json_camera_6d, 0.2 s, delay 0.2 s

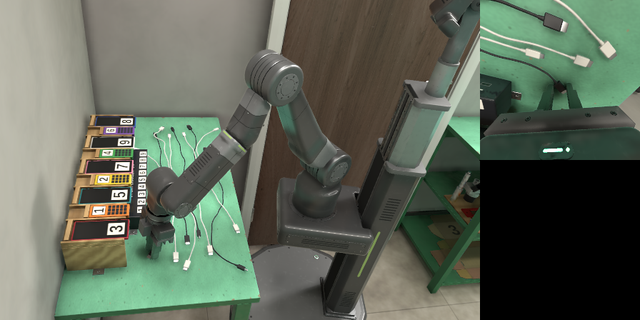R -240 247 1085, -25 82 51, 55 55 -63, 25. Camera 895, 11 -79 -61
{"arm": {"position": [-0.240, 0.247, 1.085], "rotation": [0.800, -0.124, 0.587, 0.546, 0.553, -0.629], "gripper": 0.025}}

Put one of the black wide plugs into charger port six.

{"arm": {"position": [-0.238, 0.248, 1.085], "rotation": [0.942, -0.115, 0.316, 0.319, 0.603, -0.731], "gripper": 0.015}}
